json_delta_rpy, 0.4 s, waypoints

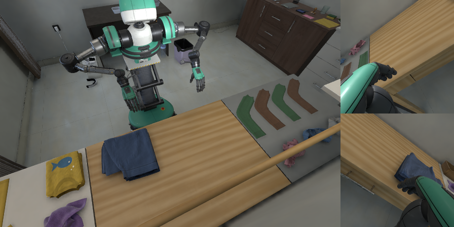R 451 -201 907, 10 9 -99, 100 1 10, 96, tips 15 -13 123, 21 105 124, 4 106 125, -13 107 122, -28 104 102. L 462 257 906, 7 -10 -99, -100 0 -7, 96, tips 15 12 123, 21 -106 124, 3 -106 125, -12 -107 121, -28 -104 102. Base. Camera 1197 -286 1738, -55 26 -80, 41 91 1

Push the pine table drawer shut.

{"done": true}
